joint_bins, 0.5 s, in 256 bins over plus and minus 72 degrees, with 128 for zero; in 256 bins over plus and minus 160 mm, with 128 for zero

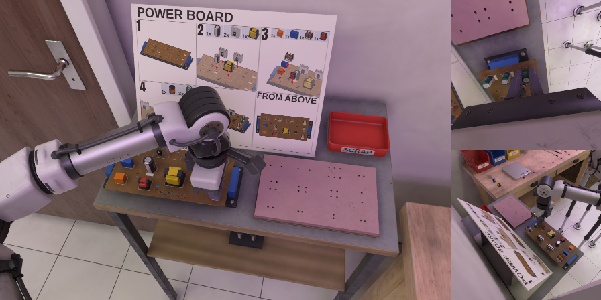R joints -75 96 84 115 -98 -93 32, 664 131 53, 0 0 -100, -95 -31 0, 15. Torso joints 610. Camera 376 -95 675, 49 33 -80, 49 -87 -6

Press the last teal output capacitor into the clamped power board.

128 127 129 128 130 129 128 18 128
